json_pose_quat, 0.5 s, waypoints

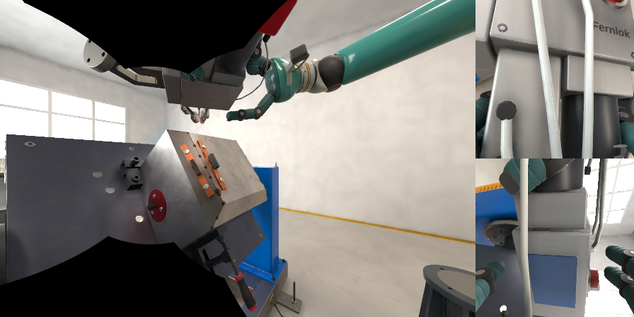R 496 -119 1241, 16 97 -20, 12 18 98, 99, tips 0 -59 146, 12 58 147, -12 57 147. L 413 -84 1229, 41 -24 -88, 2 -96 27, 71, tips 0 52 144, 12 -38 146, -12 -35 145. Base. Head -20 0. Camera 194 -31 1099, 94 -34 0, -34 -94 0
{"right": {"position": [0.496, -0.119, 1.241], "rotation": [0.024, 0.099, 0.769, 0.631], "gripper": 0.099, "thumb": [0.000, -0.059, 0.146], "index": [0.012, 0.058, 0.147], "middle": [-0.012, 0.057, 0.147]}, "left": {"position": [0.413, -0.084, 1.229], "rotation": [0.130, 0.969, 0.036, 0.208], "gripper": 0.071, "thumb": [0.000, 0.052, 0.144], "index": [0.012, -0.038, 0.146], "middle": [-0.012, -0.035, 0.145]}, "base": [0.000, 0.000, 0.000], "head": [-0.348, -0.002]}

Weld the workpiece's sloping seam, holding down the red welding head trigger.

{"right": {"position": [0.495, -0.119, 1.241], "rotation": [0.025, 0.098, 0.769, 0.631], "gripper": 0.061, "thumb": [0.000, -0.033, 0.146], "index": [0.012, 0.031, 0.147], "middle": [-0.012, 0.056, 0.147]}, "left": {"position": [0.410, -0.083, 1.235], "rotation": [0.124, 0.969, 0.034, 0.210], "gripper": 0.056, "thumb": [0.000, 0.023, 0.142], "index": [0.012, -0.016, 0.142], "middle": [-0.012, -0.015, 0.142]}}
